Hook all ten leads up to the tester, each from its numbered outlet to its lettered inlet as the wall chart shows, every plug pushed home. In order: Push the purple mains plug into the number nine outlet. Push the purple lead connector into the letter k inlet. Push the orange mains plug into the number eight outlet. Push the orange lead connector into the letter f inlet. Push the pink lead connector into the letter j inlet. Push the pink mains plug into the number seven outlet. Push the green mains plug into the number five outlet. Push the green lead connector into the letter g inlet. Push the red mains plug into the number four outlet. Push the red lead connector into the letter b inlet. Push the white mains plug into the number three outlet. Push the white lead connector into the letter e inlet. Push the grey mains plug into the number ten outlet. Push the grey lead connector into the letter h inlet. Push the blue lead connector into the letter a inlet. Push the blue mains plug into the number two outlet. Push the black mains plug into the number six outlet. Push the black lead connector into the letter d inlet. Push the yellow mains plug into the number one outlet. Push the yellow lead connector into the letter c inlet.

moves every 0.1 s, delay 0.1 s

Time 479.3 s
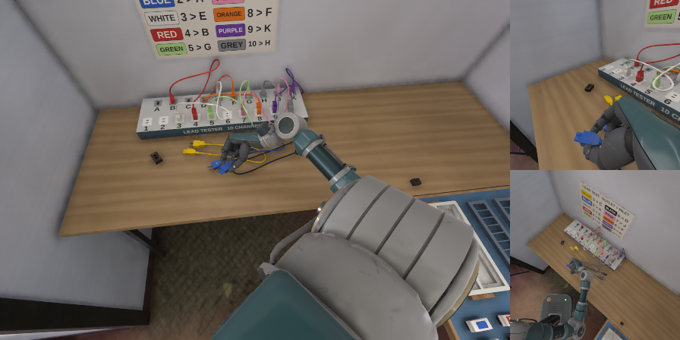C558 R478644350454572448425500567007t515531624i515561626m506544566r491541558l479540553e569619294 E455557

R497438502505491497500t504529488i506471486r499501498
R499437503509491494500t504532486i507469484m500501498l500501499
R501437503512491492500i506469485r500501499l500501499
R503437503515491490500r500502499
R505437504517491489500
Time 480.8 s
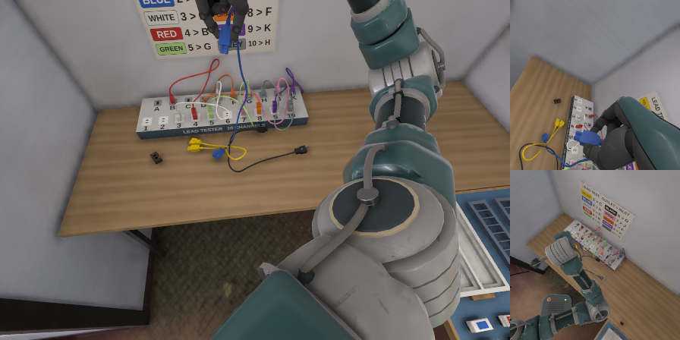C558 R486552361504598517403500525006t516531624i516561626m506545563r490543556l478542551e563564341 E455557

R506451501517493496500e494470506
R504474499509497498500
R502493499
hold
hold
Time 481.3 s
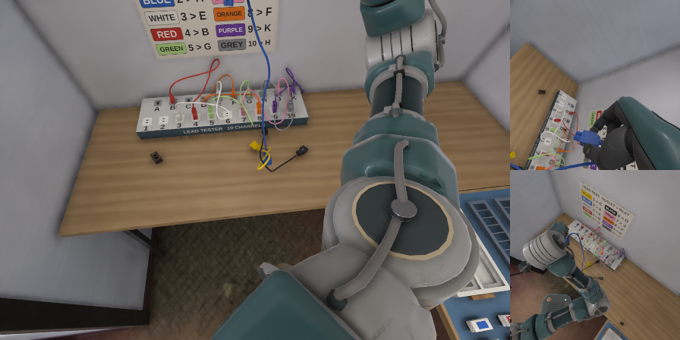C558 R488536363507593536402500517006t516531624i516561626m506545563r490543556l478542551e557554345 E455557

hold
hold
R499499497
R499499497
hold
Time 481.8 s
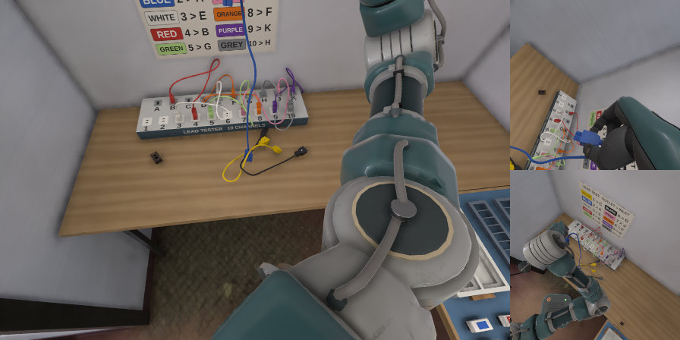C558 R488536363506593536402500517006t516531624i516561626m506545563r490543556l478542551e557554345 E455557

hold
hold
hold
hold
hold
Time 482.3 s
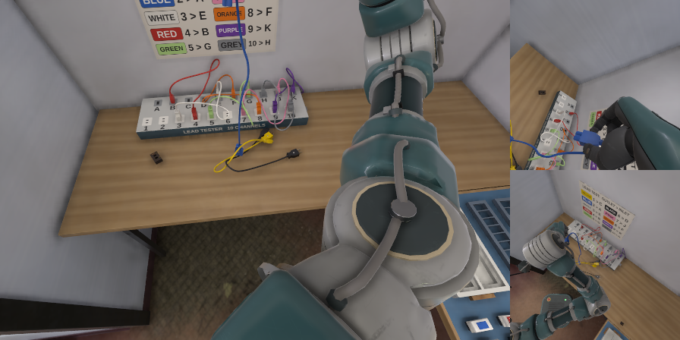C558 R488536363506593536402500517006t516531624i516561626m506545563r490543556l478542551e557554345 E455557

hold
hold
hold
hold
hold
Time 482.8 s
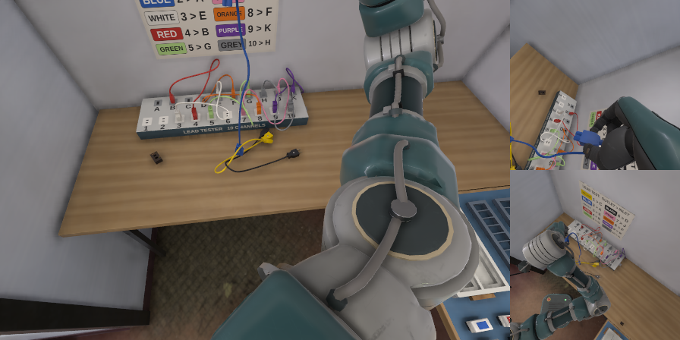C558 R488536363506593536402500517006t516531624i516561626m506545563r490543556l478542551e557554345 E455557

hold
hold
R484491505501504500500e486493506
R470484511502508500500
R464481512502509499500
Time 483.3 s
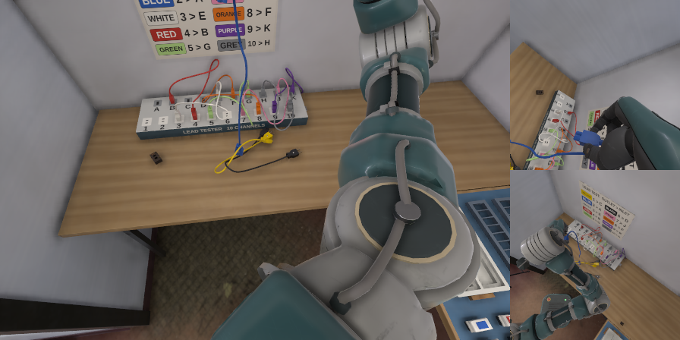C558 R483534365508593536402500521006t516531624i516561626m506545563r490543556l478542551e554553345 E455557

R468484510502508499500e482474503
R473484509502508500500e493470500
R477483509503508501500e489474500
R474484509502508500500e477480502
R473487510502507500500e480480500
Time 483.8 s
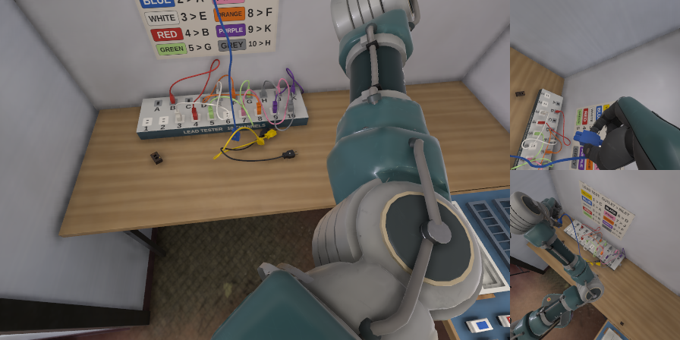C558 R469526371514592537406500535006t516531624i516561626m506545563r490543556l478542551e541540348 E455557

R482491506502504500500
R494495501
hold
R502499497
hold
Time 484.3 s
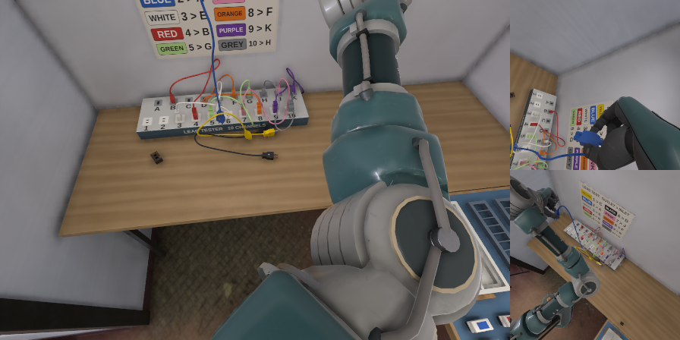C558 R463523373516591538408500540006t516531624i516561626m506545563r490543556l478542551e536534348 E455557

hold
hold
hold
hold
hold
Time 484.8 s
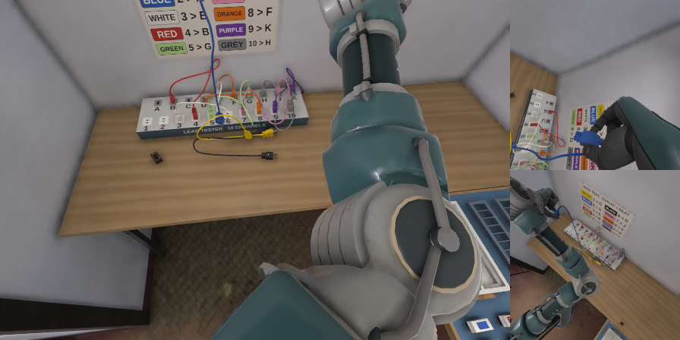C558 R463523373516591538408500540006t516531624i516561626m506545563r490543556l478542551e536534348 E455557

hold
hold
hold
hold
hold
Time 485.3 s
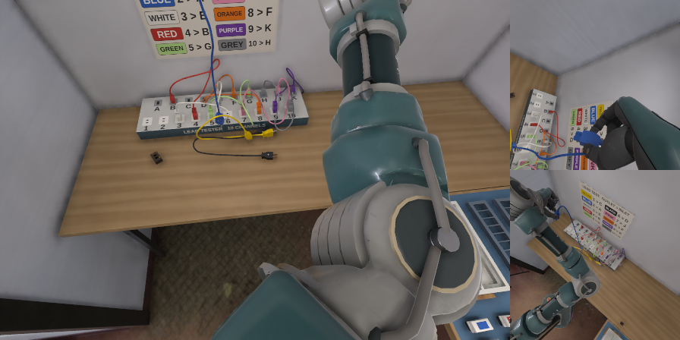C558 R463523373516591538408500540006t516531624i516561626m506545563r490543556l478542551e536534348 E455557

hold
hold
hold
hold
hold
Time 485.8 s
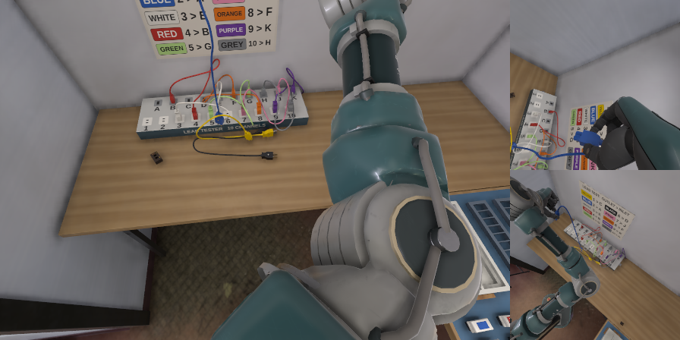C558 R463523373516591538408500540006t516531624i516561626m506545563r490543556l478542551e536534348 E455557

Rt505531486i506469484
hold
R501499497500499500500
R504500493500491500500
R508502487500481500500
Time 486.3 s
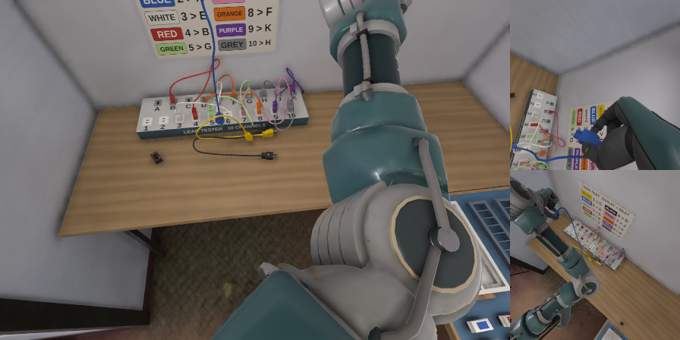C558 R463523373516591538408500539006t519532624i515560625m506545563r490543556l478542551e536534348 E455557

R510503485500477500500t500531487
R509502487500479500500
R506502488500481500500
R505502488500482500500
R506502488500482499500
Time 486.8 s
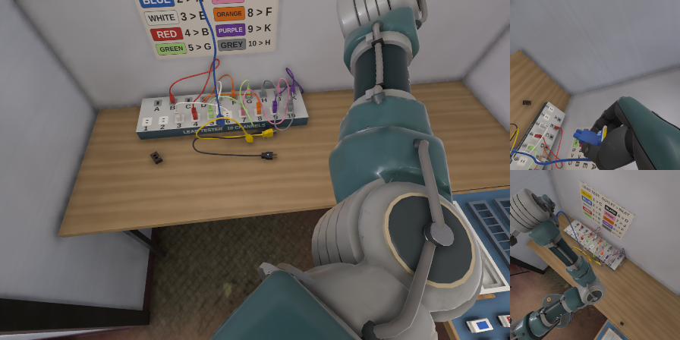C558 R467524367501591541400499503006t519531624i515560625m506545563r490543556l478542551e543539348 E455557

R508501488500482499500
R508502488500482500500
R507502489500482500500t499531487i506468484
R507502489500482500500
R507502489500482500500e509505498
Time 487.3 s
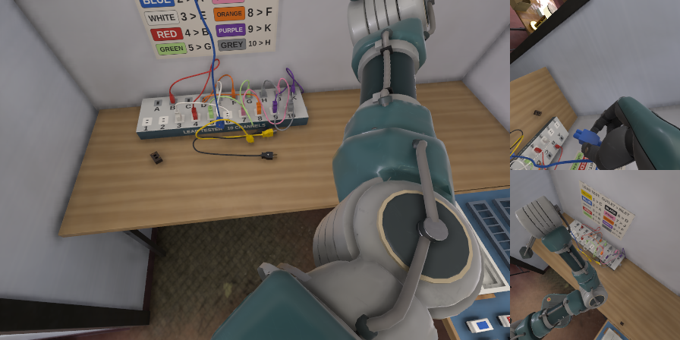C558 R470526362488591539405500470006t519531624i516560625m506545563r490543556l478542551e548542347 E455557

R507502489500482500500e508503498
R507501489500482499500e504502499
R504501492500488499500
hold
hold
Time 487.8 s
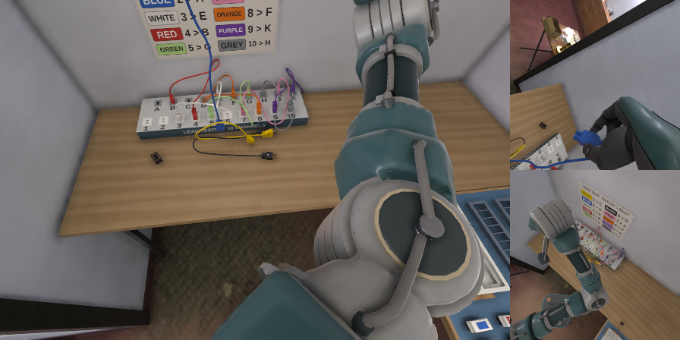C558 R472527358478591534416500446006t517531624i516560625m506545563r490543556l478542551e550544347 E455557

hold
hold
hold
R501499498
hold
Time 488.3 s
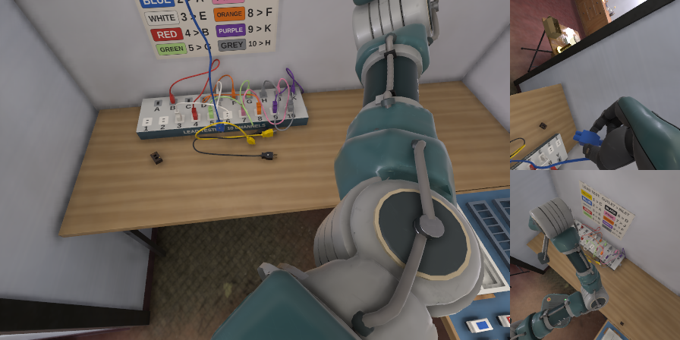C558 R472527358478591534416500446006t516531624i516560625m506545563r490543556l478542551e550544347 E455557

hold
hold
hold
hold
hold
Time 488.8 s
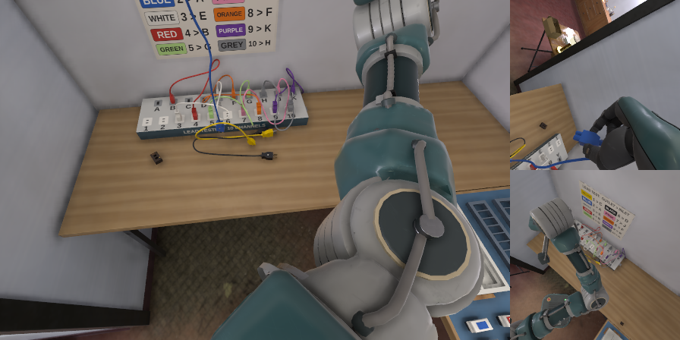C558 R473527358478591534416500446006t516531624i516560625m506545563r490543556l478542551e550544347 E455557

hold
hold
hold
hold
R498499508500498500500
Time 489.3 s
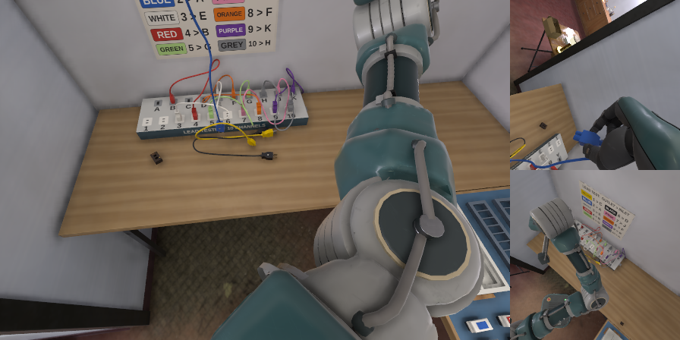C558 R473527358478591534416500446006t516531624i516560625m506545563r490543556l478542551e550544347 E455557

R495499518500496500500
R493500521500496500500
R494500519500497500500
R495499516501497500500
R496498516501497500500
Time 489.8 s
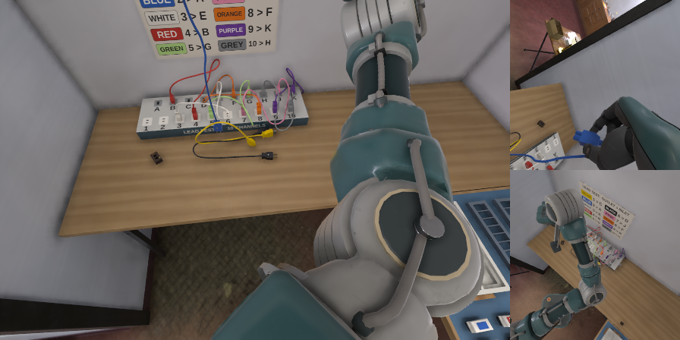C558 R470527367477592532419500442006t516531624i516560625m506545563r490543556l478542551e546544348 E455557

R495498516501497500500
R494498516500497501500
R492498514
R491496512501498500500
R489494509
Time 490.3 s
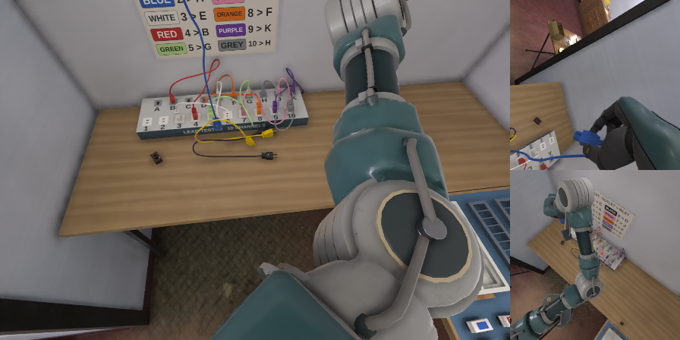C558 R467527376474592531422499438006t516531624i516560625m506545563r490543556l478542551e540542349 E455557

R486492506501501500500t503531486
R484491503500503500500
R482490500500503500500
R481489499501503500500
R482489499501503501500
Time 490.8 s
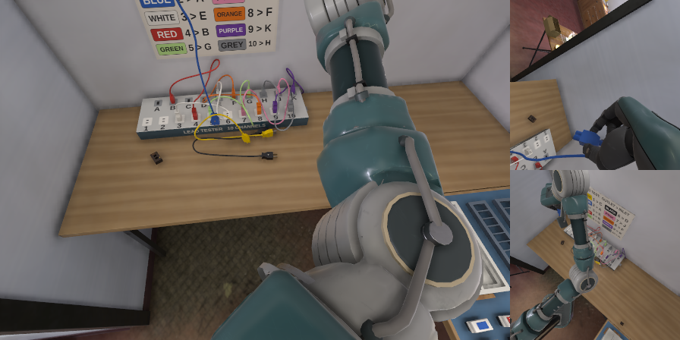C558 R459523379476592532420500439006t517531624i516560625m506545563r490543556l478542551e531538349 E455557

R489493499
hold
hold
hold
hold
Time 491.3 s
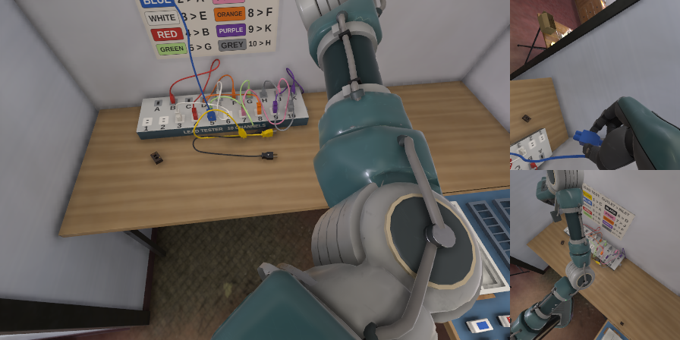C558 R455521380476591533419500441006t517531624i516560625m506545563r490543556l478542551e527535349 E455557

hold
hold
hold
hold
hold
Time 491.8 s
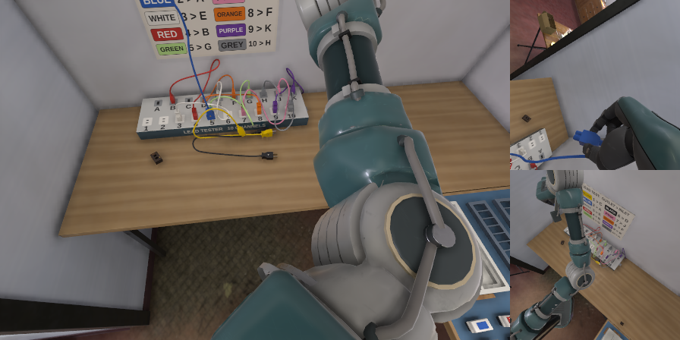C558 R455521380476591533419500441006t517531624i516560625m506545563r490543556l478542551e527536349 E455557

hold
R498508495
R496517493
R495520493e509513502
R496517494e510510501
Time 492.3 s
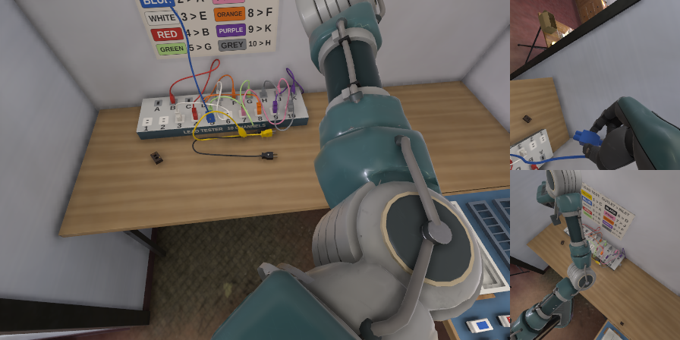C558 R454526378476591533419500441006t517531624i516560625m506545563r490543556l478542551e528538349 E455557

R497516493500500500500
R497516493
R496517493
R496516494
R497516494t503528489i505471486
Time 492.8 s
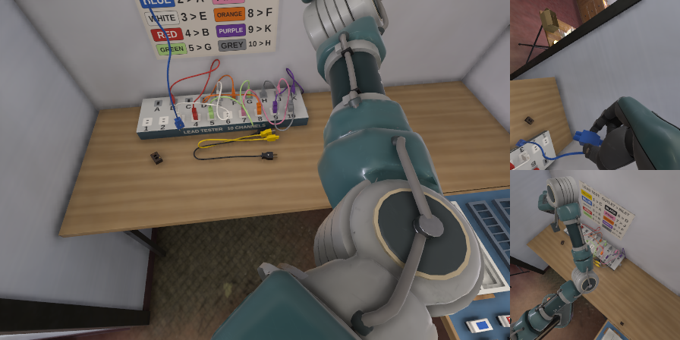C558 R452535376476591533419500441006t517531624i516560625m506545563r490543556l478542551e532544350 E455557

R497516494t502520493i503479491m500500499
R496516493t501513496i502485494r500500499
R496515494
R498509495t500514496
R500503497i502485495
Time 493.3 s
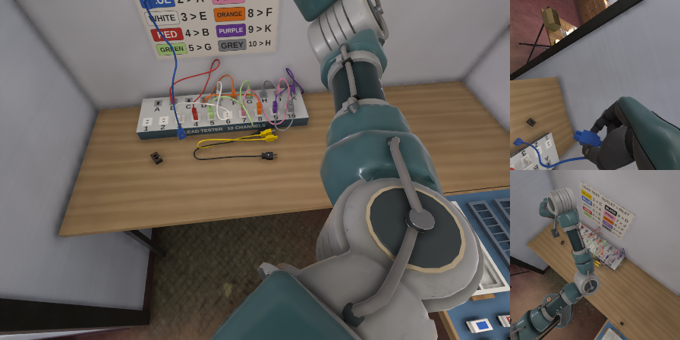C558 R450543374476591533419500441008t517530624i516560625m507545562r490543555l478542551e535549350 E455557

hold
hold
hold
R499499498
hold
